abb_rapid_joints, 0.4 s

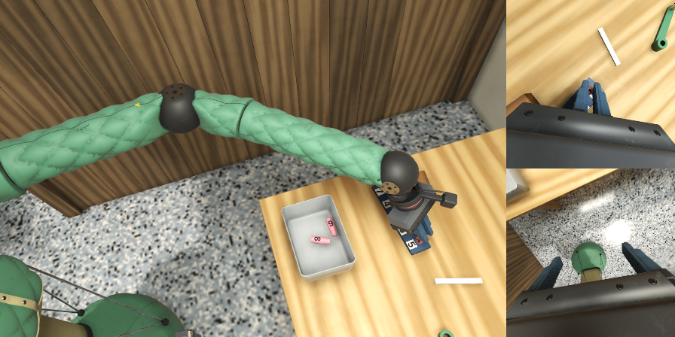R joints 101 50 -85 123 -77 98 -106, 619 -169 294, 0 0 -100, 0 -100 0, 110. L joints 82 22 -87 56 92 -57 -16, 1096 83 63, 34 -37 -87, -74 -68 0, 9. Torso joints 586. Camera 817 -199 956, -9 52 -85, 98 -11 -17
T_ROB_R: MoveAbsJ [101.4,50.0,-84.6,123.1,-76.6,97.7,-105.6], vmax, fine, tool0;
T_ROB_R: g_MoveTo 110.0;
T_ROB_L: MoveAbsJ [82.5,21.8,-86.9,55.8,91.6,-56.9,-16.1], vmax, fine, tool0;
T_ROB_L: g_MoveTo 9.4;
Set_torso [586.4];

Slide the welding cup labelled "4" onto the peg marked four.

T_ROB_L: MoveAbsJ [82.9,21.8,-86.5,56.0,91.6,-57.6,-15.9], vmax, fine, tool0;
T_ROB_L: g_MoveTo 0.0;
